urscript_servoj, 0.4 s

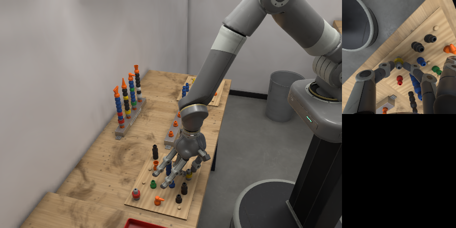R joints -3 43 5 109 -14 29 -16, 575 75 49, 4 2 -100, 93 37 4, 19, tips 0 -23 176, 30 121 160, 0 20 179, -30 123 158. Torso joints 804. Base. Camera 708 776 840, -8 -80 -60, -99 12 -2
servoj([-0.0592, 0.7573, 0.0937, 1.9091, -0.2467, 0.5105, -0.2735])
rq_move(223)
set_thumb([0.000, -0.023, 0.176])
set_index([0.030, 0.121, 0.160])
set_middle([0.000, 0.020, 0.179])
set_ring([-0.030, 0.123, 0.158])
set_torso([0.804])
set_base([0.000, 0.000, 0.0000])

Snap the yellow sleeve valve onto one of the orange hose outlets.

servoj([-0.0525, 0.7078, 0.0997, 1.9195, -0.2512, 0.5560, -0.2890])
rq_move(254)
set_thumb([0.000, -0.017, 0.174])
set_index([0.030, 0.116, 0.164])
set_middle([0.000, 0.010, 0.176])
set_ring([-0.030, 0.117, 0.164])
set_base([0.000, 0.000, -0.0004])
